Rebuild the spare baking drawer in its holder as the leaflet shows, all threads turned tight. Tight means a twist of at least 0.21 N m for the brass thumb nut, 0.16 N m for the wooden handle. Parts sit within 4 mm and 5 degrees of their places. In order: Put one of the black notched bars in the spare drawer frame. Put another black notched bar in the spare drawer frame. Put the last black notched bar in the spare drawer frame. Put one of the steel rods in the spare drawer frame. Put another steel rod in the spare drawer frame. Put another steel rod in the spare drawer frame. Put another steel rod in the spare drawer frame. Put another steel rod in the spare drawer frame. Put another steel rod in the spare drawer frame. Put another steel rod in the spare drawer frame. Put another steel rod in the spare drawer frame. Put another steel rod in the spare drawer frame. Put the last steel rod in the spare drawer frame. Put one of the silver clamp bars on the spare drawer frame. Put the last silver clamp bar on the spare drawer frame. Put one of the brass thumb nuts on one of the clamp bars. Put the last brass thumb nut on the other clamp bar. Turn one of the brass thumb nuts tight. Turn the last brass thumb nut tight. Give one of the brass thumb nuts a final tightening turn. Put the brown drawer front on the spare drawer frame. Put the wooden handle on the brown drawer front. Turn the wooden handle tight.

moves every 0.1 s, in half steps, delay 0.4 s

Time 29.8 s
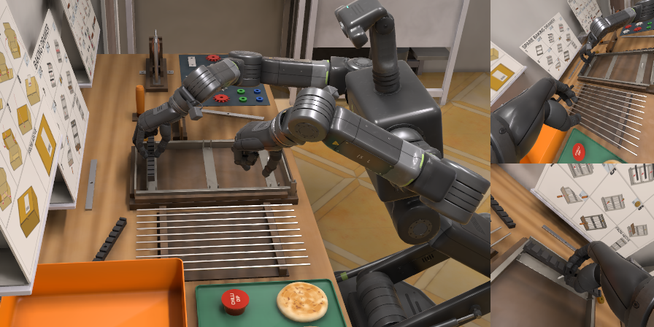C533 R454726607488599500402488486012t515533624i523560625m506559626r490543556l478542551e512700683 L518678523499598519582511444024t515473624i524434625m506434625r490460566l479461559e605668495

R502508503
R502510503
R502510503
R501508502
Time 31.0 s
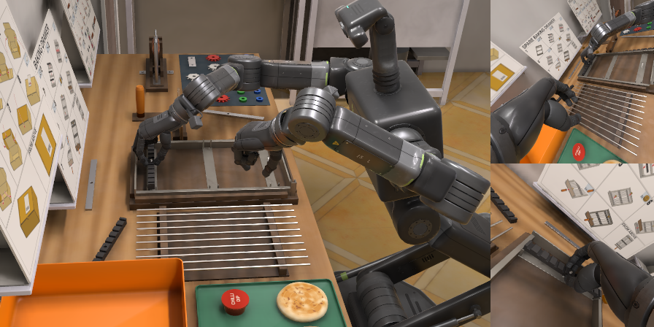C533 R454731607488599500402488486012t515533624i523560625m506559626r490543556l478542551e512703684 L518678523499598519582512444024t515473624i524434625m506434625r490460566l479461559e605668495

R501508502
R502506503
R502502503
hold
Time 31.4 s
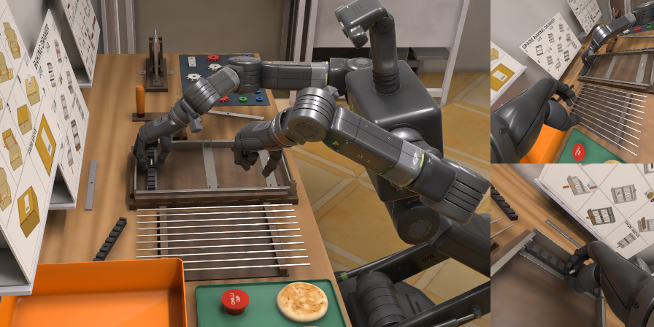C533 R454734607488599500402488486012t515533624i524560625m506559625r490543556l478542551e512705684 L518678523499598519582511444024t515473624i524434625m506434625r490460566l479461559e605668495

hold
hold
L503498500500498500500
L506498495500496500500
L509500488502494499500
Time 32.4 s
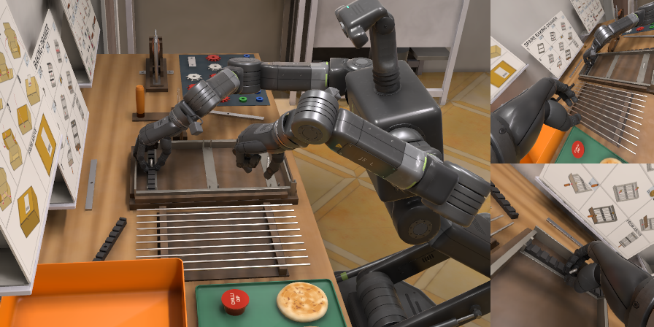C533 R454735607488599500402488486012t515533624i524560625m506559625r490543556l478542551e512706684 L519678521499598520584512447024t515473624i524434625m506434625r490460566l479461559e606669495

L520514467504486499500e522522493
L520518467506486498500e524530492
L518522468506486498500e521532491
L518526471506484498500e518534491
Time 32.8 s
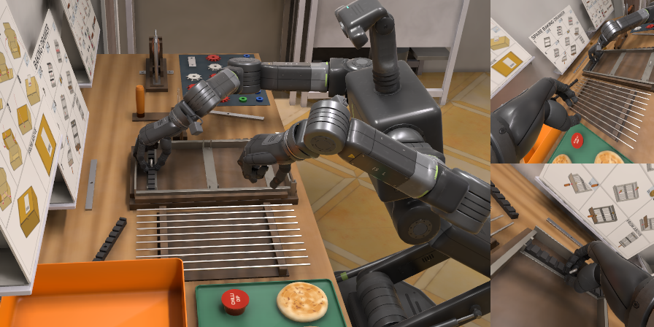C533 R454735607488599500402488486012t515533624i524560625m506559625r490543556l478542551e512706684 L522680515497598521588512455024t515473624i524434625m506434625r490460566l479461559e611672494

L515528473508484497500e515538491
L511532479508486497500e511540491
L508534484509488495500e507538492
L503536490509490495500
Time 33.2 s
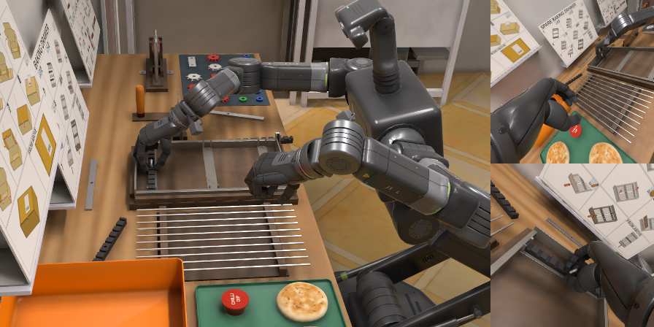C533 R454735607488599500402488486012t515533624i524560625m506559625r490543556l478542551e512706684 L525685508496597526593513465024t515473624i524434625m506434625r490460566l479461559e615678492

L498536497508492497500
L491538505506494495500e487542493
L485534514506496495500e475544491
L479532522506498495500e471542492
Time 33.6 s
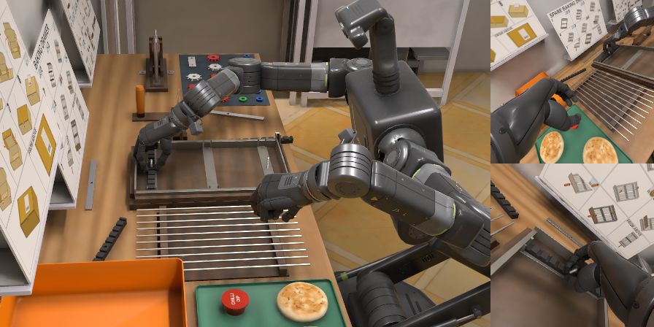C533 R454735607488599500402488486012t515533624i524560625m506559625r490543556l478542551e512706684 L527692504495595532596513475024t515473624i524434625m506434625r490460566l479461559e618687490

L475526527504500495500
L472522532e459534496
L468516540500500497500e458526498
L469508545498502497500e456516499
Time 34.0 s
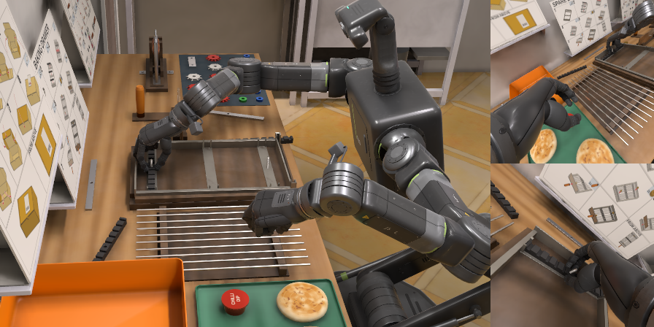C533 R454735607488599500402488486012t515533624i524560625m506559625r490543556l478542551e512706684 L524700505497593537597511480024t515473624i524434625m506434625r490460566l479461559e616695489

L467504549495504496500e452506500
L467500549492504499500e451498502
L470494549490504500500e457492503
L471490548490502500500e458486505
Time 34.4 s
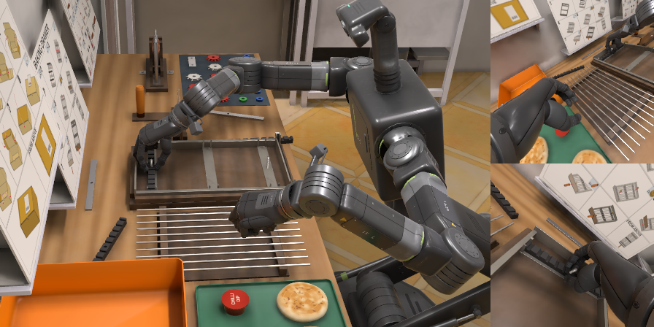C533 R454735607488599500402488486012t515533624i524560625m506559625r490543556l478542551e513705684 L518705512500593538598508480024t515473624i524434625m506434625r490460566l479461559e608702488

L474486548487502500500e459482506
L476486544486502501500e462480507
L479484542484502502500e463476508
L483482536486500501500e471472508
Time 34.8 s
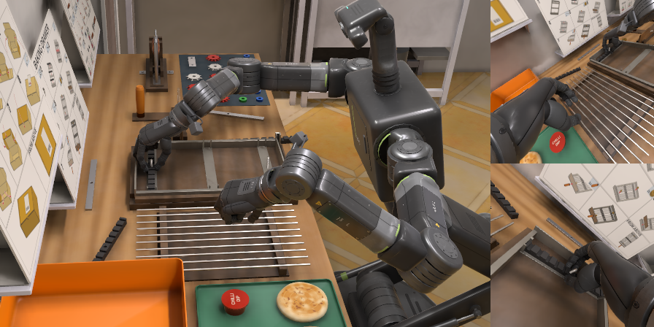C533 R454735607488599500402488486012t515533624i524560625m506559625r490543556l478542551e512706684 L510705521503595532597505476024t515473624i524434625m506434625r490460566l479461559e599702488

L486480534487500503500e472470509
L488482530485500504500e476474508
L490482526485500504500e481472508
L492482522487498503500e483474508
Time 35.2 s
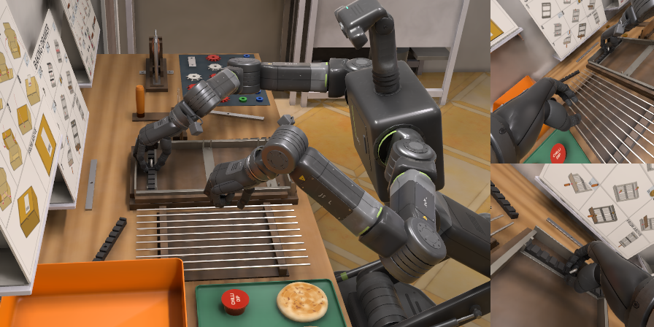C533 R454735607488599500402488486012t515533624i524560625m506559625r490543556l478542551e512706684 L505703529503597522597503475024t515473624i524434625m506434625r490460566l479461559e590698490

L495484519490498503500e485478507
L495486516490498503500e488482504
Re499498498 L497486512491500502500e492482506
L497490510494500502500e494486505
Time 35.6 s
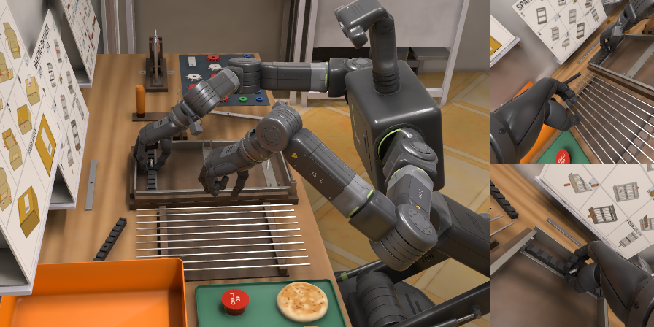C533 R454735607488599500402488486012t515533624i524560625m506559625r490543556l478542551e512706684 L502699534501599512597502475024t515473624i524434625m506434625r490460566l479461559e586692491

L499494506496498501500e497494502
L501494504e498496501
L502494503498500501500
L502496503
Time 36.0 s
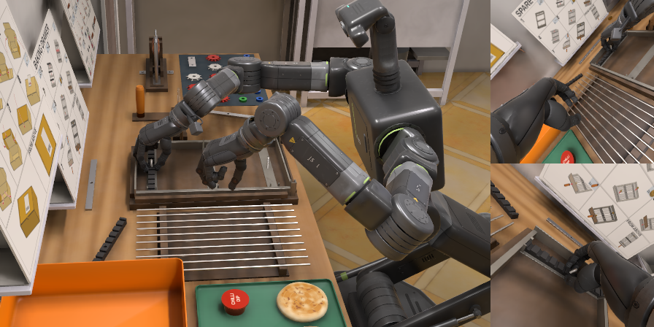C533 R454735607488599500402488486012t515533624i524560625m506559625r490543556l478542551e512705684 L501697537500600505597502475024t515473624i524434625m506434625r490460566l479461559e583687493

hold
hold
Rt500507498i499497499m500496498
Rt500502500i500499500m500499500
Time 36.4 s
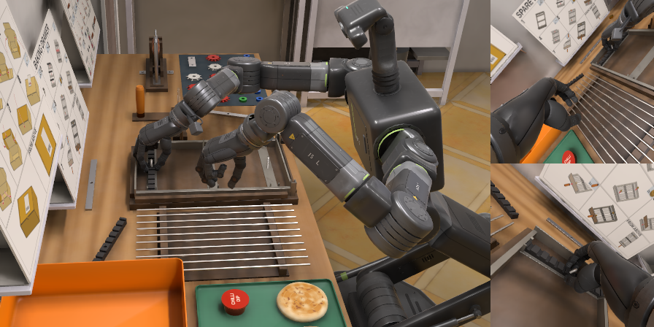C533 R454735607488599500402488486012t515533624i524560625m506559625r490543556l478542551e512705684 L500697537499600504597502476024t515473624i524434625m506434625r490460566l479461559e583686493

Rt500499500i500501500m500501500
Rt500499500i500502500m500502500
Rt500498500i500502500m500502500
Rt500498500i500503500m500503500
Ri500502500m500504500
hold
R501492504m500505501 L494502502
R506470508500498500500 L474512502
R513452520500494500500 L450524501
R523452543502488499500m500502500r500499502l500499501 L427536501497500500500
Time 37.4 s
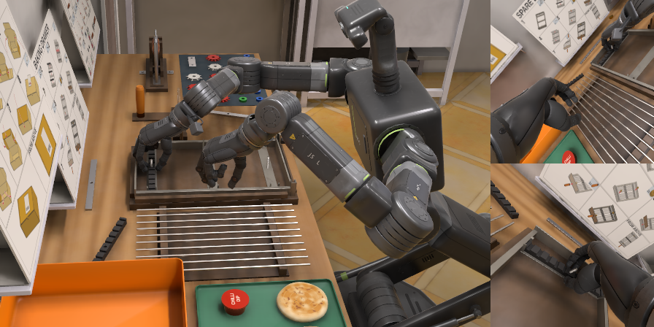C533 R455735607488599500402488486018t514529624i524563625m506560624r490543556l478542551e512705684 L501697537499600504597502476024t515473624i524434625m506434625r490460566l479461559e583686493

R533462568502482496500i500501500r501497503l501497503 L414546501497498500500
R540468588502478496500m501500500r500498506l501498505e521494598 L407548501e441502528
R546472601502474496500r500499504l501499503e530496611 L406548500498498501500
R548472604502472496500r500500503l500500502e539500612 L405548498
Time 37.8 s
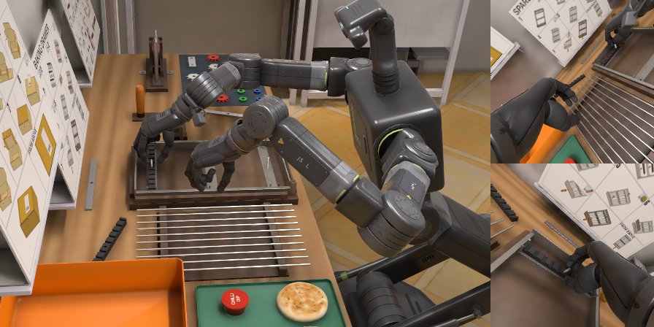C533 R456729610487599500402488483020t514529624i524564625m506565625r490543556l478542551e512703686 L493701536499600504597502476024t515473624i524434625m506434625r490460566l479461559e580687494

R549474606501470494500r500500502l500500502e548504610 L405552498
R548474604501470494500r500500502 L403550499498498501500
R548474604501470494500r500500502 L405548498496498501500
R548474604504472495500r500500502l500500502 L406548500
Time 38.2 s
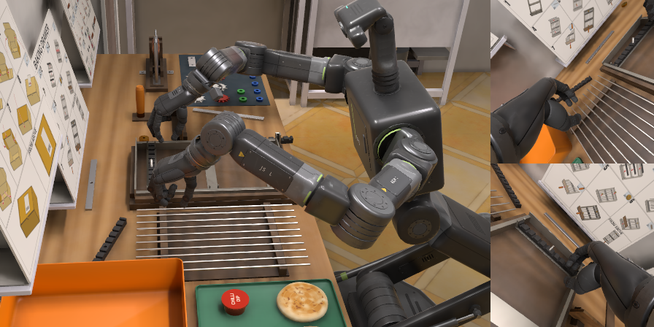C533 R464723628490599500406490467021t514529624i524564625m507565625r490541561l479540555e516702705 L473711536500600503597500477024t515473624i524434625m506434625r490460566l479461559e567687500

R548476604504472495500r500500502 L410546499
R549474606502470493500r500500502 L425544498
R547474606501470494500l501500501 L446542499
R547474603502470496500l501500501 L470540501497498502500
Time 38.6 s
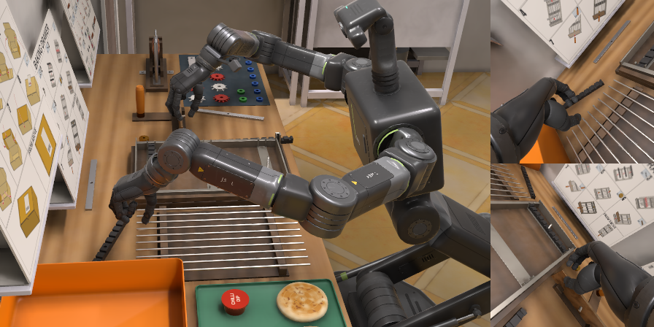C533 R474718650493600499415493448021t514529624i524564625m507565625r490541564l478539557e527702727 L453722535501600501597499478024t515473624i524434625m506434625r490460566l479461559e552690510

R549474602502472496500e568494548 L487536500
R547474600501472494500e565490541 L498520497
R543476591501474494500 L502504499
R534480573502480496500
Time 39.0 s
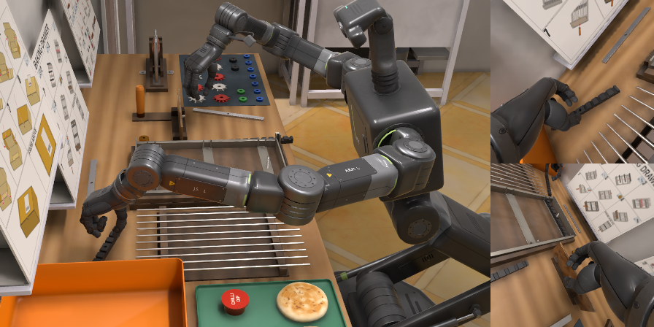C533 R483713672496600499427496431021t514529624i524564625m507565625r490540566l479539559e541703743 L439732535501600501598499478024t515473624i524434625m506434625r490460566l479461559e539694524

R522488548502486496500
R510492523
R505496506
hold
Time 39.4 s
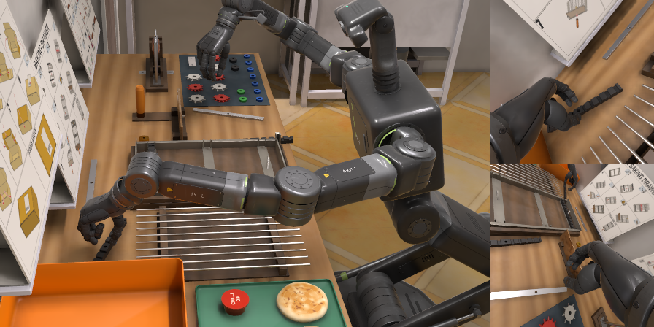C533 R492708692498600499442499419021t514529624i524564625m507565625r490541566l479539559e555701753 L438736534500600500598500478024t515473624i524434625m506434625r490460566l479461559e538697526

hold
R502498499
hold
hold
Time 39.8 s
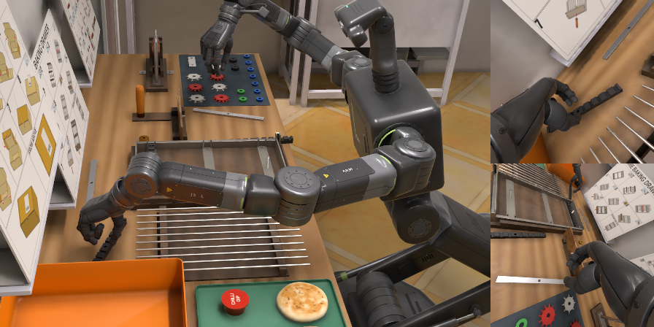C533 R494708697500600500445500416021t514529624i524564625m507565625r490541566l479539559e558701754 L437736535500600500598500478024t515473624i524434625m506434625r490460566l479461559e538697526

hold
hold
L503498498
R502498496
L503498498
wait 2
L503508498
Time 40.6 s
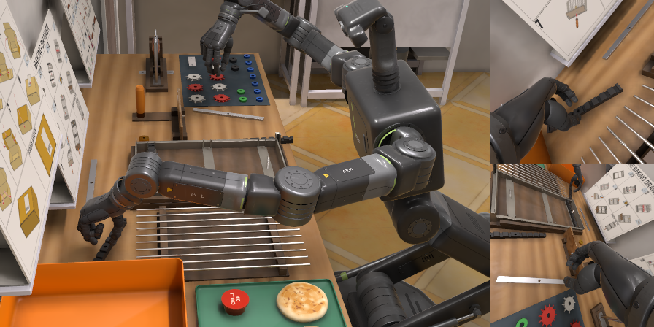C533 R494708697500600500445500416021t514529624i524564625m507565625r490541566l479539559e558701754 L437736534500600500598500478024t515473624i524434625m506434625r490460566l479461559e538697526

L502520496503502500500
L502526496
L503522498
L504512499
hold
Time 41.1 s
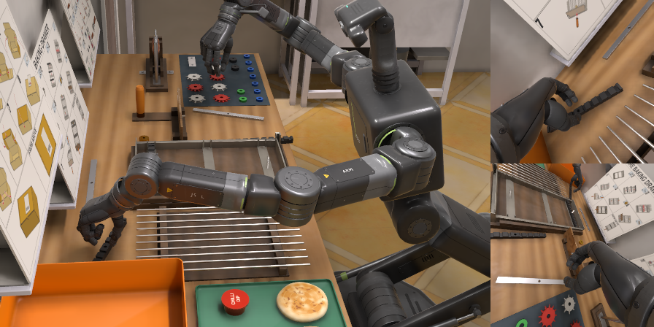C533 R494708696500600500445500416021t514529624i524564625m507565625r490541566l479539559e558701754 L437737534500600500598500478024t515473624i524434625m506434625r490460566l479461559e538697526

hold
L503498500t500497500i500502500m500503500
Lt500495500i500504500m500505500
Lt500495500i500505500
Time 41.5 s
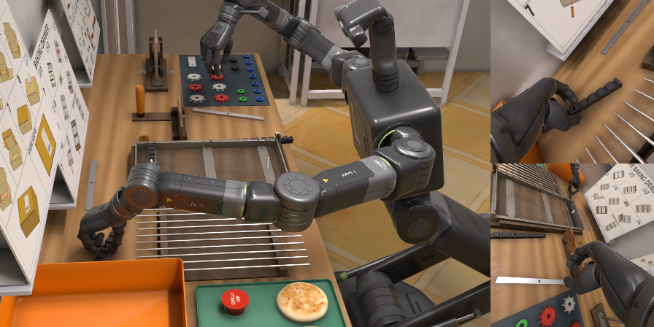C533 R494708696500600500445500416021t514529624i524564625m507565625r490541566l479539559e558701754 L437742534500600501597500478024t515473624i524434625m506434625r490460566l479461559e538700525

Lt500495500i500505500m500505500
Lt500500499i500505500m500505500
Lt500501500i500505500m500503500
Lt500496499i500501500m500501499
Lt501490498i499501499m500502498r500500499l500500499
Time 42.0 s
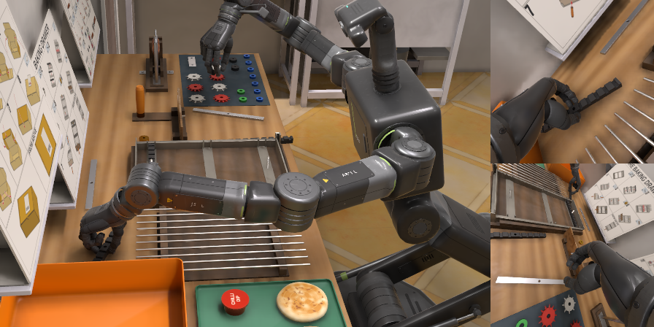C533 R494708696500600500445500416021t514529624i524564625m507565625r490541566l479539559e558701754 L437742534500600501597500478016t515469625i524437625m506438625r490460566l479461559e538700525

Lt501485496i499502498m500503498r500500497l500500497
Li499504498m500505498
L502496499i499506499m500506498r500500497
L502486499t501489497i499506498r500500497l501499498
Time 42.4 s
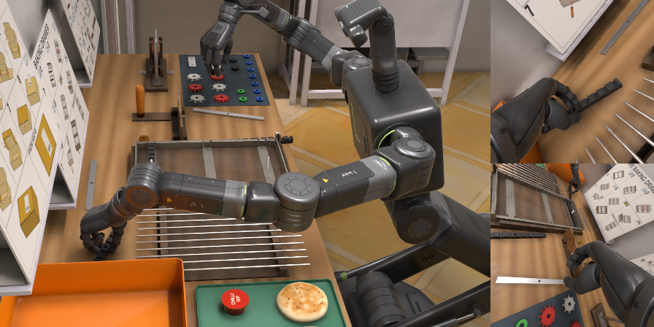C533 R494708696500600500445500416021t514529624i524564625m507565625r490541566l479539559e558701754 L437742534500600501597500478014t515470625i524441626m506441626r490460566l479461559e538700525

L503472500l501499498
L503454500m500506497r500500497l501499498
L506438501r500500497l500500498e496464511
L510424510500498500500
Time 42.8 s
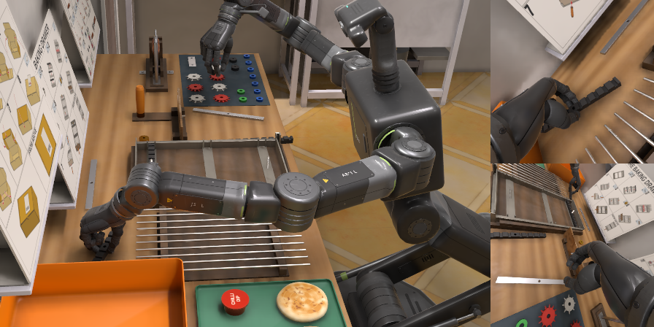C533 R494708696500600500445500416021t514529624i524564625m507565625r490541566l479539559e558701754 L437742534500600501597500478012t515466624i523439625m506440625r490460563l479461557e538700525

L519420521498496501500r500499497l500500498
L534440544500494500500
L553468565500492500500
L564488582500490500500r500499499l500499499
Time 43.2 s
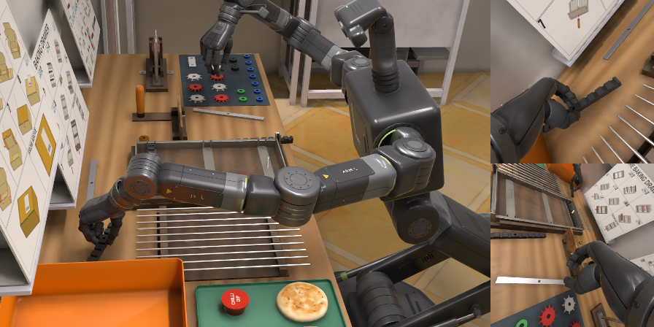C533 R494708696500600500445500416021t514529624i524564625m507565625r490541566l479539559e558701754 L437734534500600501597500478012t515467624i523440625m507440625r490460560l479460554e538696526

L568494587500488500500e528480471
L570496593502488499500
L571496594502488499500i500505499r499499499l500499499
L570498593502488499500
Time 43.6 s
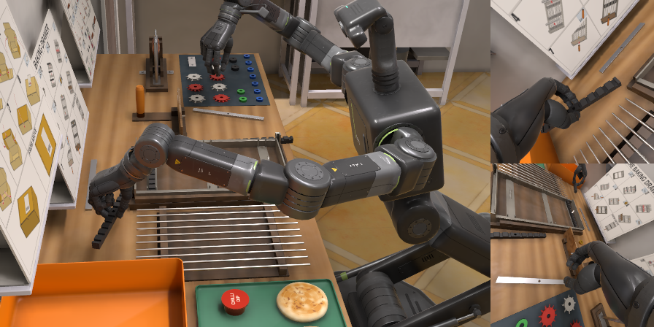C533 R494708696500600500445500416021t514529624i524564625m507565625r490541566l479539559e558701754 L444722543500600500598500482012t515467624i523440625m507440625r490459557l479460552e542689521

L568498594502488499500
L567498592500488497500e489478521
L570496593500488497500e483474531
L568494591500488500500e481474535
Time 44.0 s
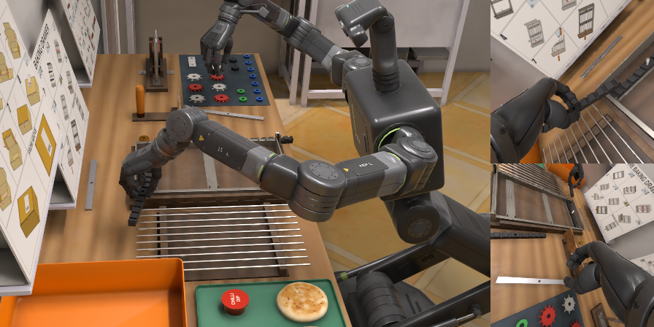C533 R494708696500600500445500416021t514529624i524564625m507565625r490541566l479539559e558701754 L457722562499600500600501490012t515467624i523440625m507440625r490458556l478459551e547685516

L570496593500488500500e476476544
L568498591502488499500e475474550
L567496590502490499500
L561500579500490500500
